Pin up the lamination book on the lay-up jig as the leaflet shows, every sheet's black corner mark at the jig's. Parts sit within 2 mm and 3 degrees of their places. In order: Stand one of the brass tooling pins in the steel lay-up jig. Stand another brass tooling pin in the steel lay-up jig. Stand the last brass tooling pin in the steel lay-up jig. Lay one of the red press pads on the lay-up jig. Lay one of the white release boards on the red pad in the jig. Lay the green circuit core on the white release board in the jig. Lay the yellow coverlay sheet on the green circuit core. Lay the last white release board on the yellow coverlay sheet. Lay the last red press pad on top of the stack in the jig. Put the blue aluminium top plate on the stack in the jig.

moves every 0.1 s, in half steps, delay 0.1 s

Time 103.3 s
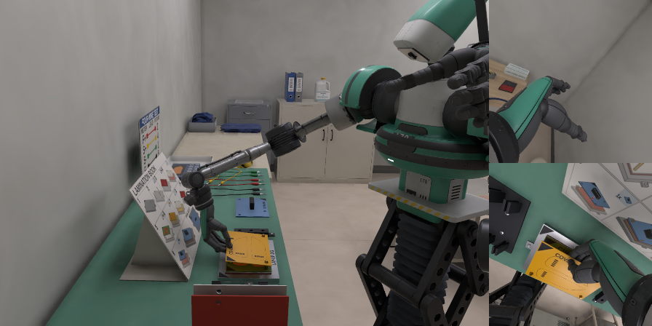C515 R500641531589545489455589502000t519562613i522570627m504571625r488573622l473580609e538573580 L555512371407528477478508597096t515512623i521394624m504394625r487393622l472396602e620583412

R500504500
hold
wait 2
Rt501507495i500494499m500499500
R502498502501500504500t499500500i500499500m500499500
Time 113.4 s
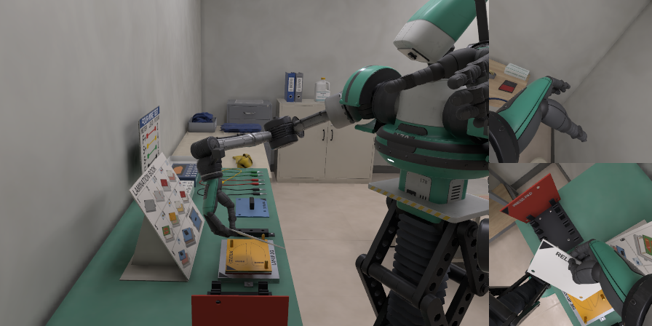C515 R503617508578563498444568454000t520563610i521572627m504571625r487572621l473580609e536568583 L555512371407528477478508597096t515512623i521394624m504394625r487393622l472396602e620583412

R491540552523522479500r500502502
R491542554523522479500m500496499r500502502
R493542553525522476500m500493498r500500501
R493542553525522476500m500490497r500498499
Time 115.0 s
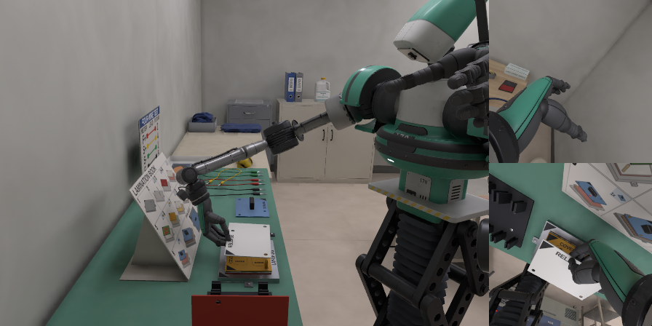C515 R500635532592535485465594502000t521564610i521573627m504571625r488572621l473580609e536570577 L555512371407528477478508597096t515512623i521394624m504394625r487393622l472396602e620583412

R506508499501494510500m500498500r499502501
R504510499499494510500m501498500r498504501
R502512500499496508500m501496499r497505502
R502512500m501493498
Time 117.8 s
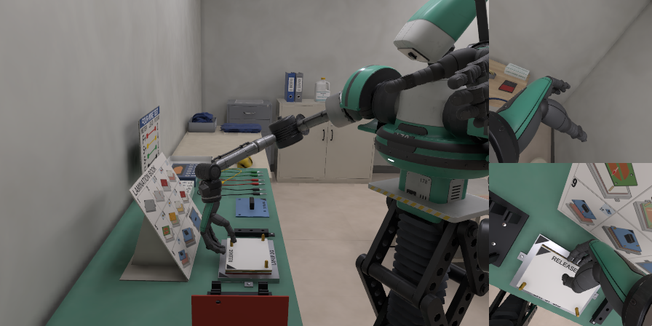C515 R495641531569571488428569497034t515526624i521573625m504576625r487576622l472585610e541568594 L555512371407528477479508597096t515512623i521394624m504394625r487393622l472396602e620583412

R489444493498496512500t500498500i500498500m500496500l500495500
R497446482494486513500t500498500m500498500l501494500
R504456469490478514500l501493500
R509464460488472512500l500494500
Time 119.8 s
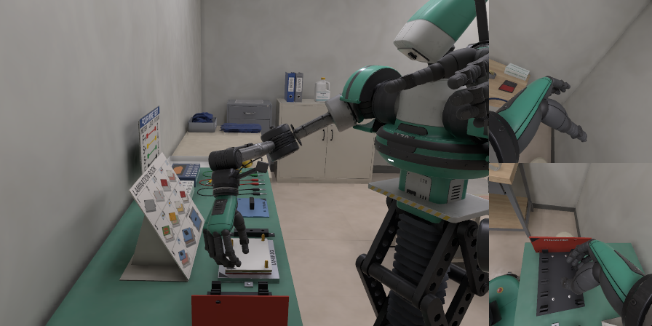C515 R506616458535594503462517409034t515522624i521571625m504571625r487572622l472574610e533570553 L555512371407528477478508597096t515512623i521394624m504394625r487393622l472396602e620582412

R516504427484468512500
R511506448484466512500
R509508464486466512500
R507508475486470512500
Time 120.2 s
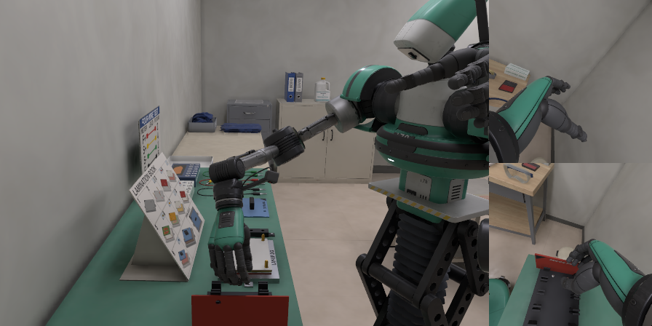C515 R508617444526597500484505401034t515522624i521571625m504571625r487572622l472574610e536570542 L555512371407528477478508597096t515512623i521394624m504394625r487393622l472396602e620583412

R505506479487474510500
R504504485493484505500
R501502494496492503500
hold
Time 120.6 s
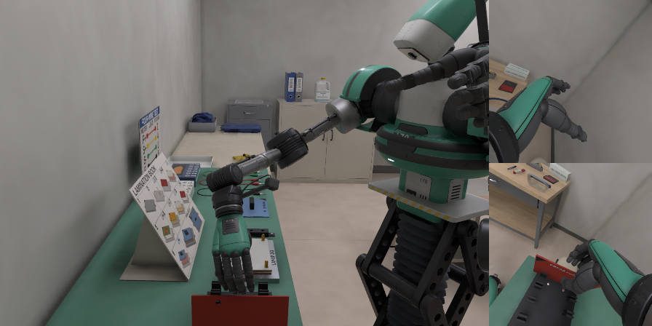C515 R509618441521598497499497400034t515522624i521571625m504571625r487572622l472574610e537570539 L555512371407528477478508597096t515512623i521394624m504394625r487393622l472396602e620582412

hold
hold
hold
R500510500t500502500i500499501m500497500r500497500l500498500
R500524498t500503500i500500501m500499500r500496500l500496500
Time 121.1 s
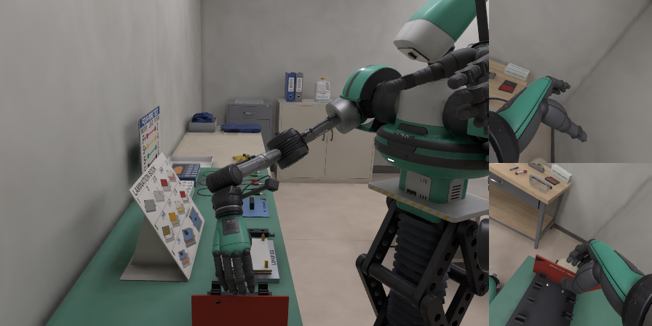C515 R509618440520598497500497400034t515522624i521571625m504571625r487572622l472574610e537571539 L555512371407528477478508597096t515512623i521394624m504394625r487393622l472396602e620582412

R502536498t501512498i500495499m500497499
R500542500t500502500i500498500m500499500
R501536504t501509498i500493499m500496499
R501526508t499496501i500500501m500499501
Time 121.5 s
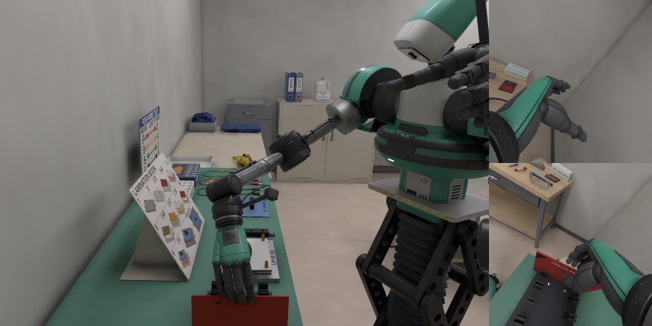C515 R509625440521598497500497400023t516530624i521568625m504569625r487568622l472570610e539572538 L555512371407528477478508597096t515512623i521394624m504394625r487393622l472396602e620583412

R499512508498500500500i500501500
hold
hold
hold
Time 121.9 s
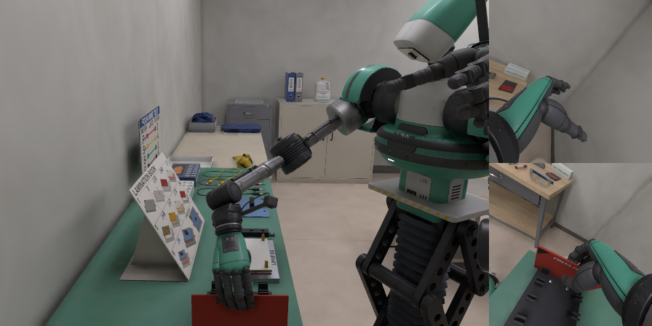C515 R509628441521598496500496400026t515527624i521568625m504568626r487568622l472570610e539574538 L555512371407528477478508597096t515512623i521394624m504394625r487393622l472396602e620582412

Rt501507500i500497500m500502499r500505500l500509500
Rt503519496l500510500
Rt504526491m500502500
Rt504525489
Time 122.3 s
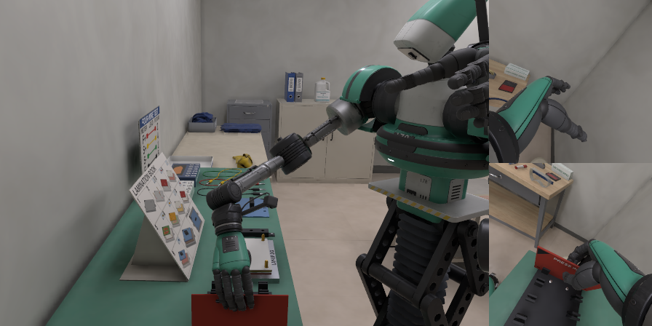C515 R509628441521598496500496400009t518543621i521566625m504570625r487573622l472580610e539574538 L555512371407528477478508597096t515512623i521394624m504394625r487393622l472396602e620583412

Rt504521490i500498500
Rt503518490i500496500
Rt503518488i500492499
Rt503519485i500488497
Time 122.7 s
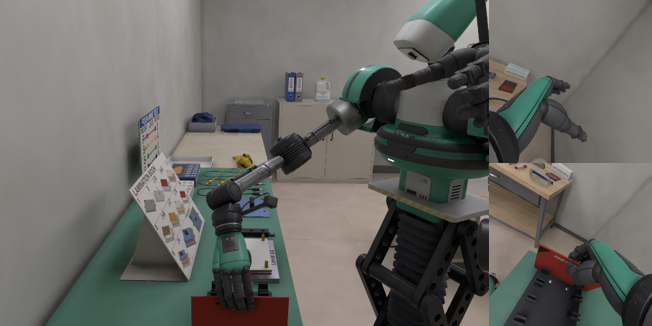C515 R509628441521598496500496400000t520557615i521570627m504571626r487573622l472580610e539574538 L555512371407528477478508597096t515512623i521394624m504394625r487393622l472396602e620583412

Rt503520484m500497499
Rt502519484m500495498
Rm500493497
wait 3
R502494500
R502486500500500500500
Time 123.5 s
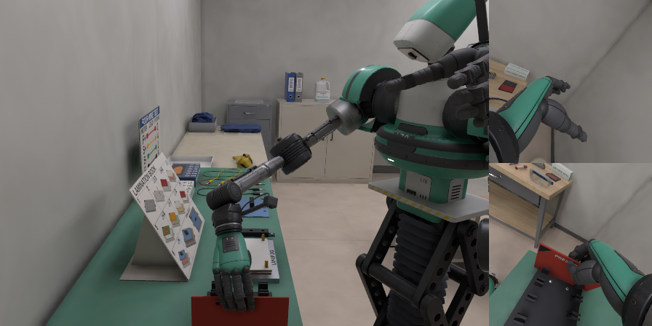C515 R509628441521598496500495400000t520559614i522571627m504572625r487573622l472580610e539574539 L555512371407528477478508597096t515512623i521394624m504394625r487393622l472396602e620583412

R500472500494502501500
R500458502486504500500
R507448503476504499500
R507444507469506498500m500497500e498516557
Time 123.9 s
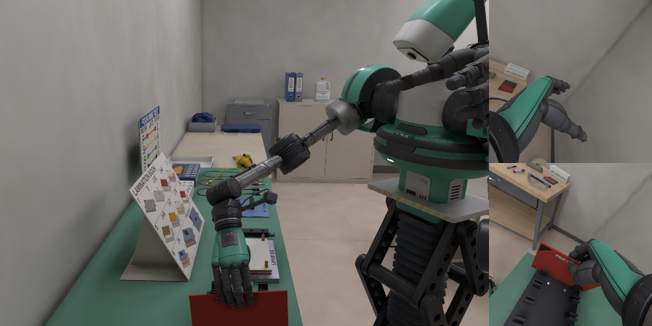C515 R509624441520597491499491400000t519559613i521571627m504572625r487573622l472580610e539575542 L555512371407528477479508597096t515512623i521394624m504394625r487393622l472396602e620582412

R503446520473510498500m500496500r500499499
R498450531483514494500t503515487m500494500
R493456548498518488500t503514489m501491499r501497499
R491464562513520480500i499489498m501490498r501496499
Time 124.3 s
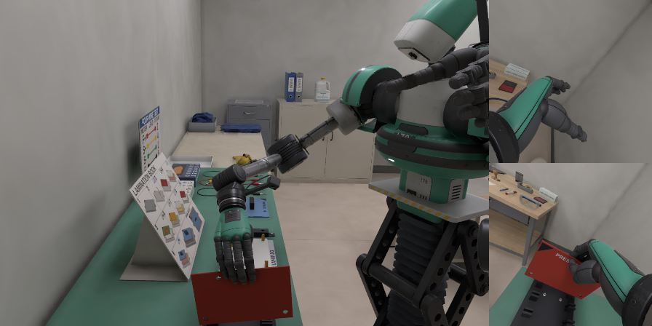C515 R510612445521593471490473404000t519562611i522571626m504572626r487574621l472580610e538578557 L556512371407528477479508597096t515512623i521394624m504394625r487393622l472396602e620583412

R489468566523522477500m500490497
R491470562525522476500
R492474560523522479500
R492480558523522477500
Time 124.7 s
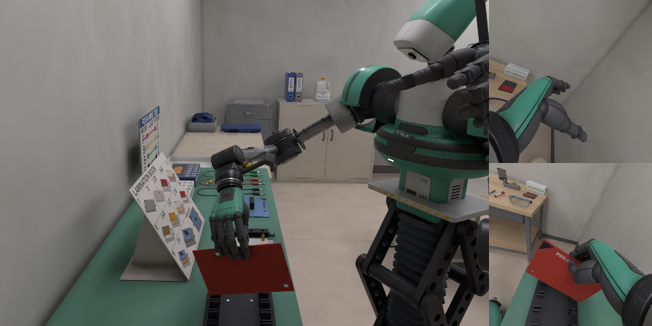C515 R508606457531593480474488404000t519562612i521572627m504570627r488572621l472580610e536574564 L555512371407528477479508597096t515512623i521394624m504394625r487393622l472396602e620583412

R492490558525522476500
R490498558525522476500
R492506558523522477500
R492508558523522477500
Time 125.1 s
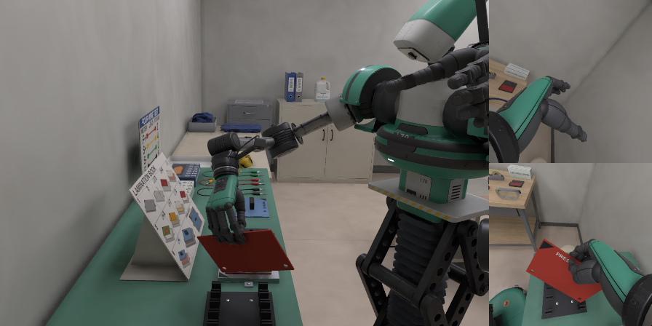C515 R506604471545589490457512411000t519562612i521572627m504570626r488571621l472580610e534570571 L555512371407528477479508597096t515512623i521394624m504394625r487393622l472396602e620583412

R492510558523522477500
R492510558523522479500
R490514558523522479500
R492518558525522476500e497486519
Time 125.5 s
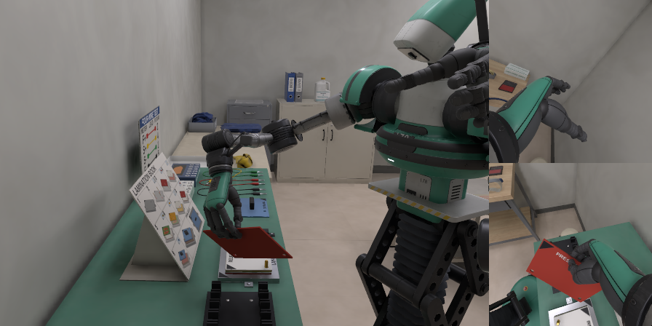C515 R505606481556583495448531421000t519562612i521572627m504570626r488571621l472580610e534569575 L555512371407528477479508597096t515512623i521394624m504394625r487393622l472396602e620583412

R490526560525522476500
R492530558523522477500
R492534560523522477500
R492534560523522477500
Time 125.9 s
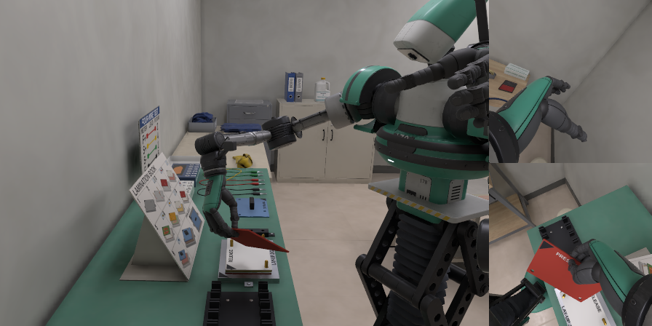C515 R504611494569573498443553437000t519562612i521572627m504570626r488571621l472580610e534567579 L555512371407528477479508597096t515512623i521394624m504394625r487393622l472396602e620583412

R490534560523522479500
R492536560523522479500
R492538560523522479500
R492540560525522476500
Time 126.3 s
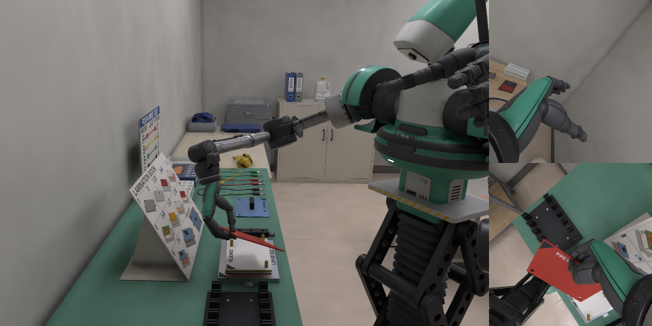C515 R503618506579561497444571456000t519562612i521572627m504570626r488571621l472580610e535567581 L555512371407528477479508597096t515512623i521394624m504394625r487393622l472396602e620583412

R492540560525522476500
R494542559523522477500
R494542559523522479500
R494542557523522479500
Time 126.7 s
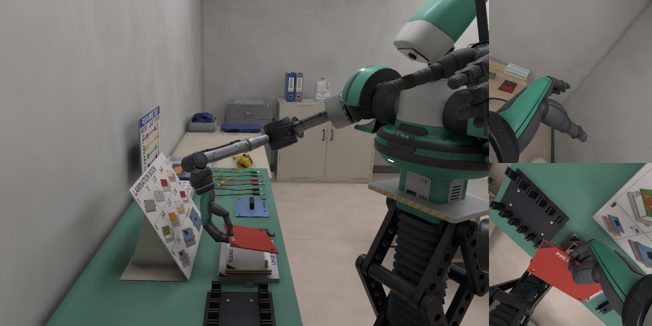C515 R501627520588546492453586481000t519562612i521572627m504570626r488571621l472580610e536569581 L555512371407528477479508597096t515512623i521394624m504394625r487393622l472396602e620583412

R494538555521520479500
R495534549518518481500
R496522531512510488500
R498510514507504495500
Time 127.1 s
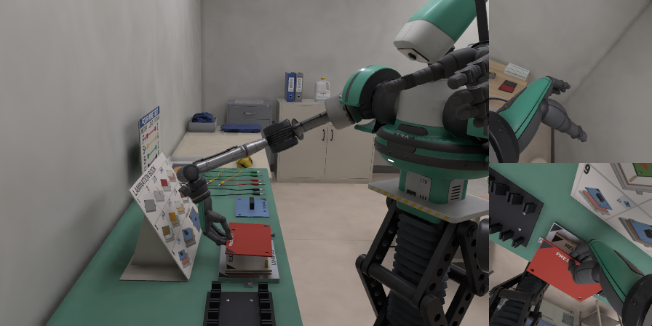C515 R500634531593535484465594500000t519562612i521572627m504570626r488571621l472580610e535570577 L555512371407528477478508597096t515512623i521394624m504394625r487393622l472396602e620583412

hold
hold
hold
R500500500499498504500
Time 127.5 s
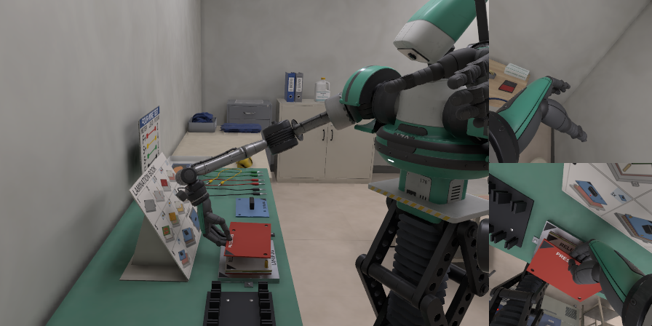C515 R500635531593534485466594502000t519562612i521572627m504570626r488571621l472580610e535570577 L555512371407528477478508597096t515512623i521394624m504394625r487393622l472396602e620583412

R502504500495494507500
R502506502493492509500
R502506502493492511500
R502506502493494511500
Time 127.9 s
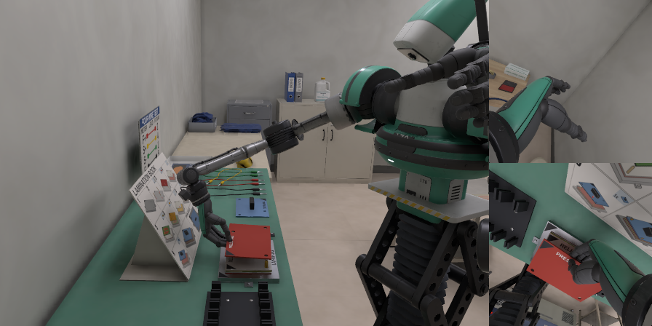C515 R500636532592537487462592498000t519562612i521572627m504570626r488571621l472580610e536570579 L555512371407528477478508597096t515512623i521394624m504394625r487393622l472396602e620583412

R502510500495494507500
R500512502497498505500
R500514500496498503500
R500512502494500503500
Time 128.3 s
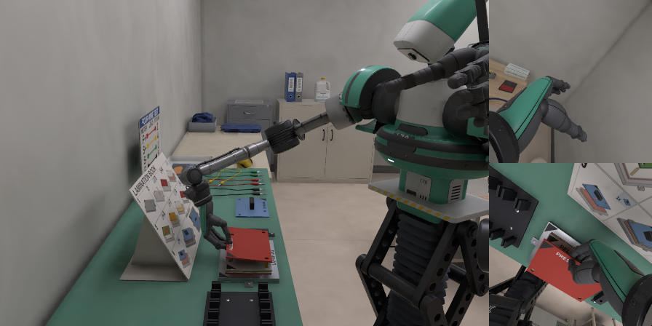C515 R500639532590543489456590493000t519562612i521572627m504570626r488571621l472580610e537571581 L555512371407528477478508597096t515512623i521394624m504394625r487393622l472396602e620583412

R502510500492500503500
R502506502492500503500
hold
hold
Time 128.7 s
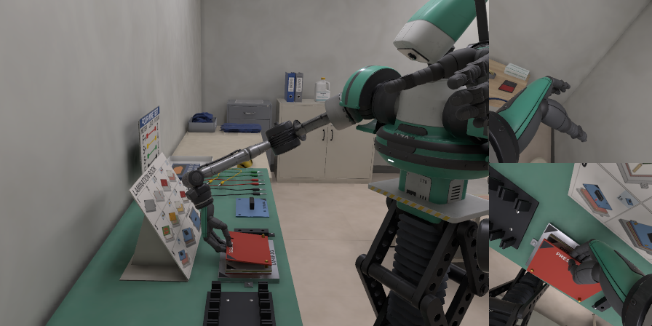C515 R500641532589544487455588488000t519562612i521572627m504570626r488571621l472580610e538572583 L555512371407528477479508597096t515512623i521394624m504394625r487393622l472396602e620583412

hold
R500498500500500502500t502511492i500491499m500500499r499501501
R500498500501500504500t501504498i500497500r500501500
R502500502499500510500t500499500i500501500m500499500l500501500e503490520
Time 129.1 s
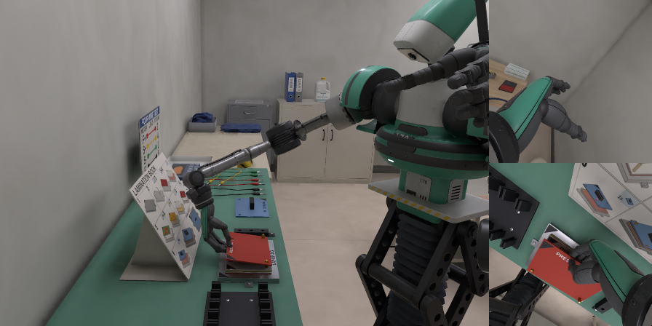C515 R500641532589544487454588488000t519562612i521572627m504571626r488572621l472580610e538572583 L555512371407528477478508597096t515512623i521394624m504394625r487393622l472396602e620583412

R504500501500500514500t500498500m500500501r501501499l500502500
R506500501501500520500t500498500i500501499m500501500r500502500l500503500
R504502499499500524500t500498500i500502499m500502499r500503500l500503500
R496500501500500526500t498487505i500504499m500505499r500506500l500506500
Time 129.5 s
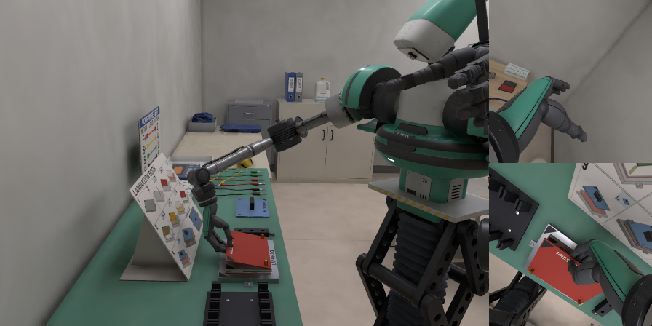C515 R501641532584553487446583488000t519560612i521575627m504572627r488573621l472582610e540570589 L555512371407528477478508597096t515512623i521394624m504394625r487393622l472396602e620582412

R488498500499500524500t497473509i500504499m500507499r500508501l501505500
R478498499499500520500t497471510i499502499m500503500r499505501l501502500
R472496500499500518500t498477507i499499500m500499500r499501500
R472484500500500516500t499486504i500497500m500496500r500497500l499501499
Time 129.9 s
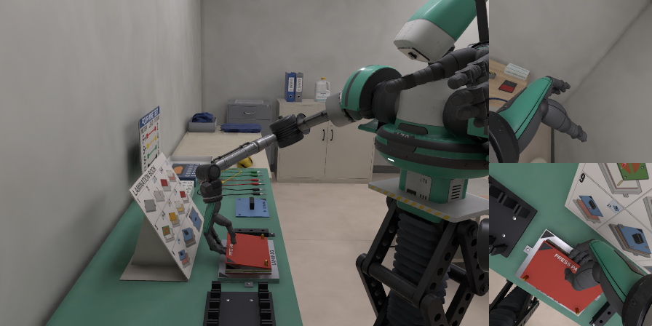C515 R498642532573567487431572487031t516533622i521579625m504578626r488581622l473588609e542568595 L555512371407528477478508597096t515512623i521394624m504394625r487393622l472396602e620583412

R476470501500500514500t499492501i500496500r500496500l499500499
R485454506500500514500i500496500m500497500r500496500l500496500
R495444519502500516500i500496500r500496500l500496499
R507452548506500517500t500499500r500496500l500497500
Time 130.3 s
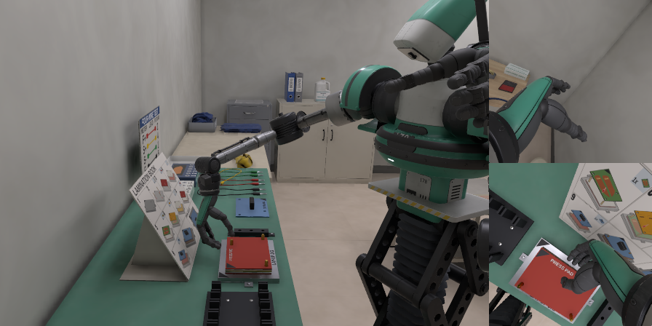C515 R493635533565575487424564487037t515522624i521575626m504573626r488576621l473583611e543564599 L555512371407528477479508597096t515512623i521394624m504394625r487393622l472396602e620582412

R517468578508500517500l499499499
R524480600509498519500l499498499
R525484608511498519500
R526486609511500519500l500497499
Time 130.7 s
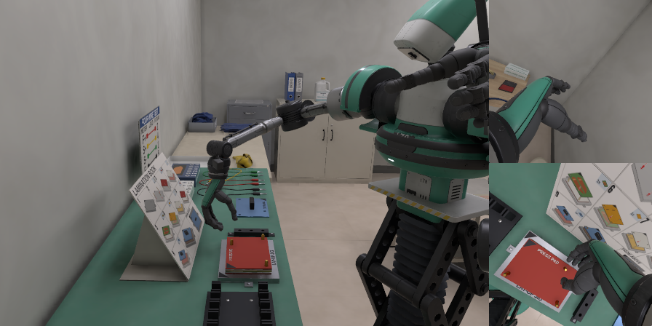C515 R496629550554584492416553490037t515521624i521573625m504573626r488573621l472580610e552551615 L555512371407528477479508597096t515512623i521394624m504394625r487393622l472396602e620583412

R526486609511500519500l500496500
R528486609511498521500
R527486607513498520500
R527488607513498518500e551414521
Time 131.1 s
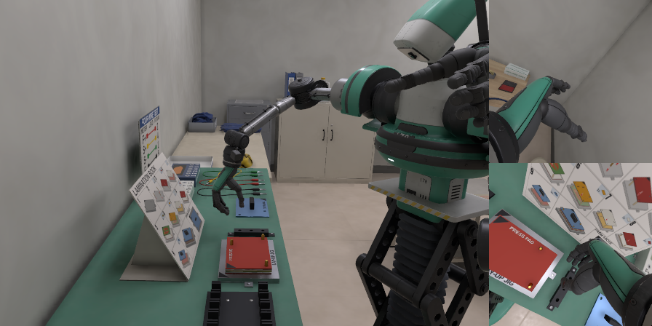C515 R500627570543590498410543493037t515521624i521573625m504573626r488573621l472576609e561536623 L555512371407528477479508597096t515512623i521394624m504394625r487393622l472396602e620583412

R525492606511500519500e550426513
R522500596509500519500
R521510588510500517500
R519514580510498515500
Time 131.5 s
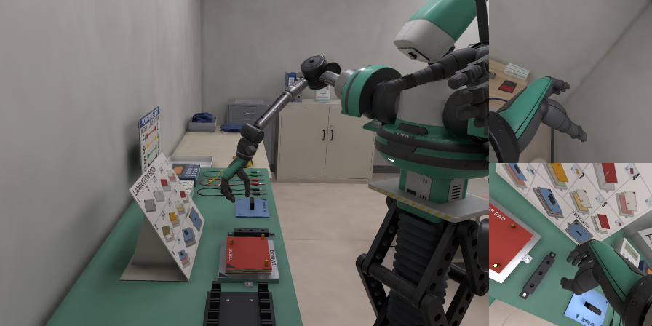C515 R505626593528596506404529496037t515521624i521573625m504573626r488573621l472576609e572518626 L556512371407528477479508597096t515512623i521394624m504394625r487393622l472396602e620583412

R519516578508498513500
R519516578508500515500
R517516580508500515500
R517516580508500515500
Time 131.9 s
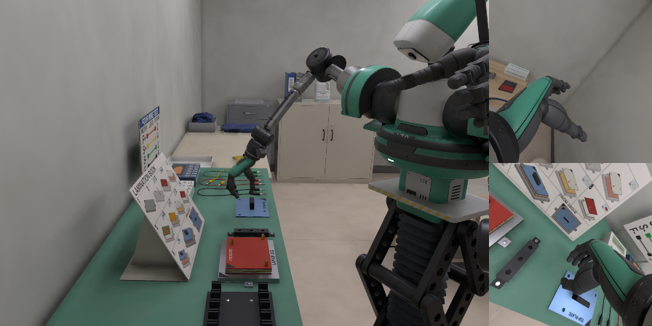C515 R508629608519597512402520496037t515521624i521573625m504573626r488573621l472576609e576514626 L555512371407528477479508597096t515512623i521394624m504394625r487393622l472396602e620583412

R519518580510500515500
R519518578510500515500
R519516578508500515500
R519516578508498515500
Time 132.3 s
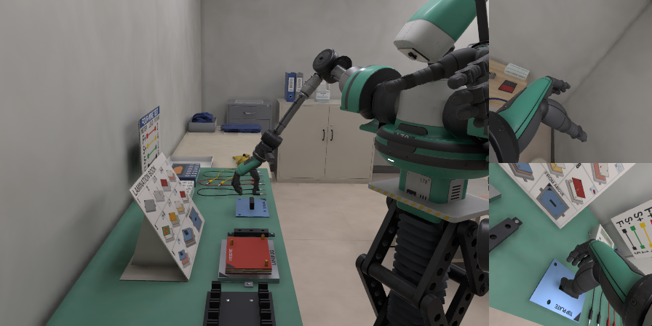C515 R512633625509598518401510497037t515521624i521573625m504573626r488573621l472576609e583516629 L555512371407528477479508597096t515512623i521394624m504394625r487393622l472396602e620583412

R519516578508498515500
R518516572508500515500
R517516562508500513500
R512510539
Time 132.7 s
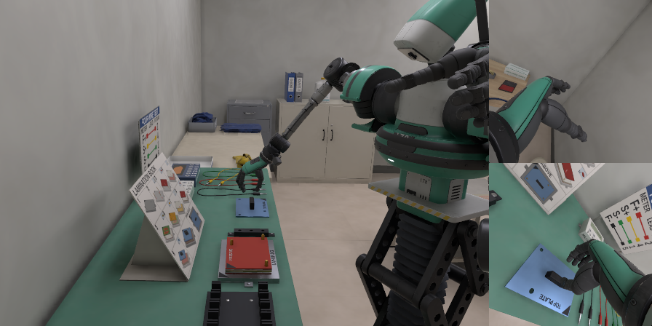C515 R515636641498597523400499497037t515521624i521573625m504573626r488573621l472576609e594524632 L555512371407528477479508597096t515512623i521394624m504394625r487393622l472396602e620583412

R505504520
R501500506502500502500
hold
hold
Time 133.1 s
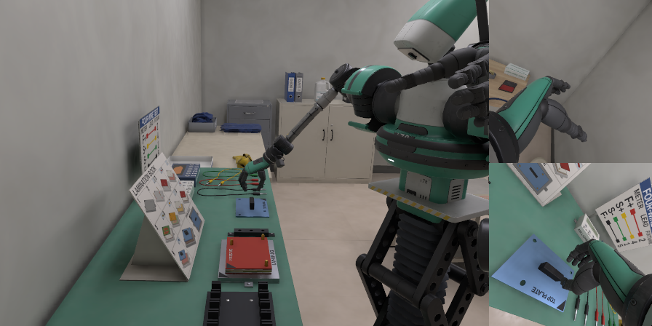C515 R517638647495597525400496496037t515521624i521573625m504573626r488573621l472576609e599529633 L555512371407528477479508597096t515512623i521394624m504394625r487393622l472396602e620583412

hold
hold
hold
R500512498i500499500m500499500r500498500l500497500
R500524498t500506499i500496499m500497499
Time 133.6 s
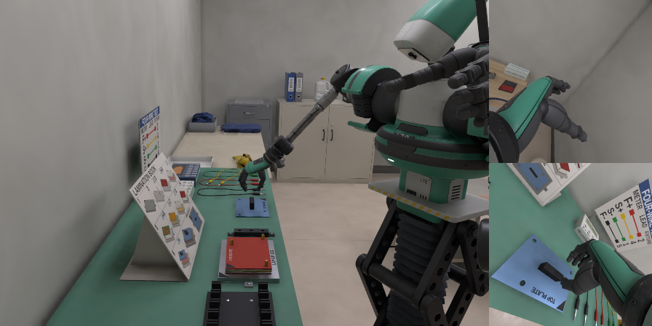C515 R517638646494597526400495496037t515521624i521573625m504573626r488573621l472575609e599530633 L555512371407528477478508597096t515512623i521394624m504394625r487393622l472396602e620583412

R500538500500502500500t500501500i500497500m500498500l500499500
R500546500t500504500i500497500m500498500r500499500l500499500
R500546500t501510498i500495499m500496499
R500538500t500499500i500501500m501500500
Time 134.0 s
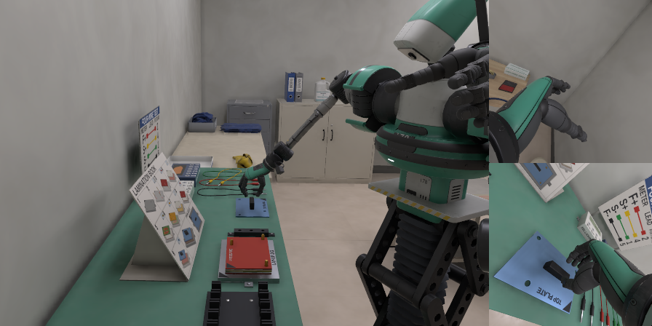C515 R516645646495597526400495497031t515524624i521569625m504570625r488571621l472573610e599536633 L555512371407528477479508597096t515512623i521394624m504394625r487393622l472396602e620583412

R502528498m500501500
R502522498
R502512500t500498501
R500506500
